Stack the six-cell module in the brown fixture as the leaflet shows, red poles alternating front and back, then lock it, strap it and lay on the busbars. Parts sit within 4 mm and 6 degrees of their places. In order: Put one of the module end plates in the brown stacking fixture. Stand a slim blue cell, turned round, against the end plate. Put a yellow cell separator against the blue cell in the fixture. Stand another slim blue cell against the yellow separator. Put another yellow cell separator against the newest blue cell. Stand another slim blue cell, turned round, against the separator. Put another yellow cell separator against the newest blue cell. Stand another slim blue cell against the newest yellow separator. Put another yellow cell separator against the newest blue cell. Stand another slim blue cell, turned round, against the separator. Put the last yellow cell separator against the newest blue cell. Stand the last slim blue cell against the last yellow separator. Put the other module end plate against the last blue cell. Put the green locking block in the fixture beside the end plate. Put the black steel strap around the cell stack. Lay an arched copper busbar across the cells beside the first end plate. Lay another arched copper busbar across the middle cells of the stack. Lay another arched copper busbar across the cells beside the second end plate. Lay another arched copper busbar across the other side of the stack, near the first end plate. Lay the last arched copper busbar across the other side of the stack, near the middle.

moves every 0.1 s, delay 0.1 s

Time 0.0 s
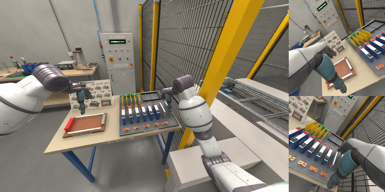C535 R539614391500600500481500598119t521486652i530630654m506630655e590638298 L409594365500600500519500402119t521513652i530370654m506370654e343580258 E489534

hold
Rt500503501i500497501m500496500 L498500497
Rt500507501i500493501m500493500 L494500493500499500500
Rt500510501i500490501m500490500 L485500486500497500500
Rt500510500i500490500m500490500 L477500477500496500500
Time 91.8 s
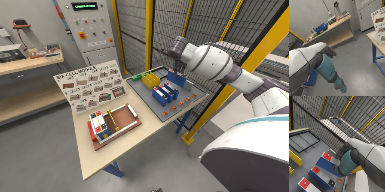C546 R560600404505600504569494572021t522537653i530578654m505579654e634573323 L342571247500600500574500433119t521513652i530370654m506370654e377495116 E472546

R477496484501481499500
R477497484501481500500
R477498484502481500500
R478497484502481500500
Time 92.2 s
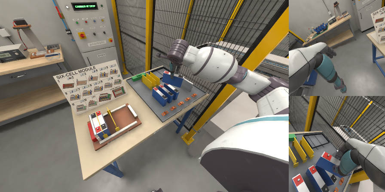C546 R551599398505600507547491588021t521537653i530578654m505579654e637571321 L342571247500600500574500433119t521513652i530370654m506370654e377495116 E472546

R478497483502480500500
R478497484502480500500
R478498484502481500500
R478498484502481501500e509487493
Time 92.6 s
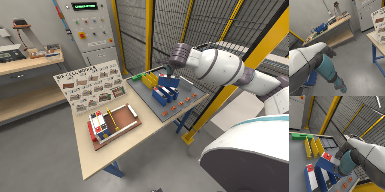C546 R542599392503599511522488597021t521537653i530578654m505579654e640567318 L342571247500600500574500433119t521513652i530370654m506370654e377495116 E472546

R478498484502481501500e510485493
R478498484502480501500e510486492
R477499484502480501500e509488493
R478499484502480501500e508487493
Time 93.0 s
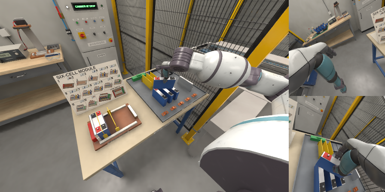C546 R532599385500599514495486599021t521537653i530578654m505579654e643564316 L342571247500600500574500433119t521513652i530370654m506370654e377495116 E472546

R477500484502480501500e508489494
R477499484502480502500e507489494
R477500484502480502500e506491495
R478499484502480502500e504491496
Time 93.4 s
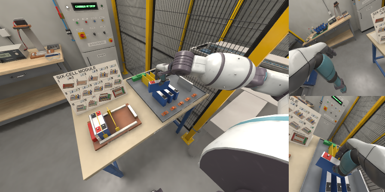C546 R523600379495599516469483593021t521537653i530578654m505579654e646560314 L342571247500600500574500433119t521513652i530370654m506370654e377495116 E472546

R478499484502480502500e503494497
R478499485502480502500e502496498
R478500485502480502500e500498499
R478501485501480502500e499500500
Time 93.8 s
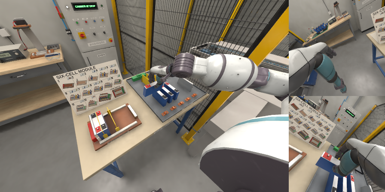C546 R514601373489598517445480581021t521537653i530578654m505579654e647559313 L342571247500600500574500433119t521513652i530370654m506370654e378495116 E472546

R478503485501480502500e497502502
R478504486501480503500
R477505486501480503500
R477505485501480503500
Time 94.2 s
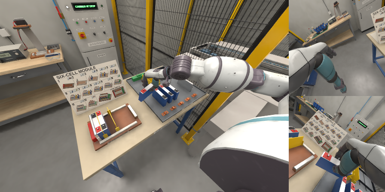C546 R505603367482597514425477562021t521537653i530578654m505579654e646560313 L342571247500600500574500433119t521513652i530370654m506370654e377495116 E472546

R477507484501480502500
R478506485501480502500
R477505486501480503500
R477506486500480503500
